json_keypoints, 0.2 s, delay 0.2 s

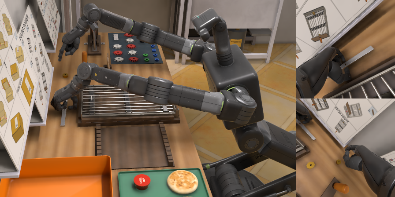R 755 -262 932, -1 -1 -100, 96 28 -1, 0, tips 32 78 94, 29 110 122, 5 40 64, -10 37 59, -22 37 55. L 780 25 823, 0 0 -100, -100 1 0, 13, tips 18 -27 106, 17 -67 108, 7 -43 74, -10 -40 66, -21 -40 59. Base. Camera 639 1454 1803, -12 -83 -54, -99 11 5
{"right": {"points": [756.5, -261.4, 1052.0, 745.8, -265.0, 932.1, 765.0, -259.4, 931.9], "thumb": [32.3, 78.2, 94.5], "index": [28.8, 109.6, 121.7], "middle": [5.1, 40.0, 63.7], "ring": [-9.6, 37.5, 58.7], "little": [-21.9, 37.0, 55.0]}, "left": {"points": [780.1, 24.4, 942.8, 763.3, 24.8, 822.8, 796.7, 24.4, 822.8], "thumb": [17.5, -26.9, 106.3], "index": [17.2, -67.3, 107.8], "middle": [6.7, -43.3, 73.7], "ring": [-9.7, -40.2, 65.7], "little": [-21.0, -39.5, 59.2]}, "base": [0.0, 0.0, 0.000]}

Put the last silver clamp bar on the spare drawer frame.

{"right": {"points": [756.7, -261.5, 1051.9, 745.9, -265.1, 932.0, 765.1, -259.5, 931.8], "thumb": [33.1, 77.8, 94.3], "index": [28.8, 109.3, 121.9], "middle": [5.2, 40.0, 63.6], "ring": [-9.4, 36.9, 59.3], "little": [-21.7, 37.1, 55.2]}, "left": {"points": [782.2, 25.2, 935.7, 765.6, 25.5, 815.7, 799.1, 25.1, 815.8], "thumb": [17.4, -27.4, 106.4], "index": [17.1, -67.3, 107.8], "middle": [6.6, -43.5, 73.5], "little": [-21.7, -39.6, 58.7]}, "base": [0.0, -0.1, 0.000]}
